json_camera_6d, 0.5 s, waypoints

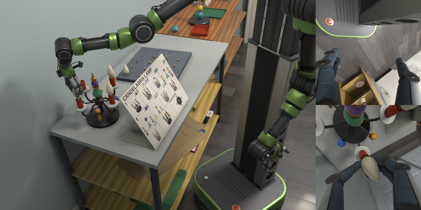R -390 -61 1395, 26 86 44, 67 17 -72, 29, tips 0 -24 146, 12 22 147, -12 22 147. L 581 276 1425, 40 57 72, 75 -66 10, 126, tips 0 75 145, 12 -74 147, -12 -74 147. Base. Camera 1810, -7 -78 -62
{"right": {"position": [-0.390, -0.061, 1.395], "rotation": [0.693, -0.487, 0.532, 0.671, 0.166, -0.723], "gripper": 0.029, "thumb": [0.000, -0.024, 0.146], "index": [0.012, 0.022, 0.147], "middle": [-0.012, 0.022, 0.147]}, "left": {"position": [0.581, 0.276, 1.425], "rotation": [-0.532, -0.498, 0.685, 0.747, -0.656, 0.104], "gripper": 0.126, "thumb": [0.000, 0.075, 0.145], "index": [0.012, -0.074, 0.147], "middle": [-0.012, -0.074, 0.147]}, "base": [0.000, 0.000, 0.000]}

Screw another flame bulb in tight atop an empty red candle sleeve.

{"right": {"position": [-0.389, -0.062, 1.397], "rotation": [0.995, -0.026, -0.092, -0.074, 0.402, -0.913], "gripper": 0.011, "thumb": [0.000, -0.010, 0.140], "index": [0.012, 0.010, 0.142], "middle": [-0.012, 0.009, 0.143]}, "left": {"position": [0.580, 0.276, 1.425], "rotation": [-0.534, -0.496, 0.684, 0.750, -0.652, 0.113], "gripper": 0.126, "thumb": [0.000, 0.075, 0.145], "index": [0.012, -0.074, 0.147], "middle": [-0.012, -0.074, 0.147]}, "base": [0.000, 0.000, 0.000]}
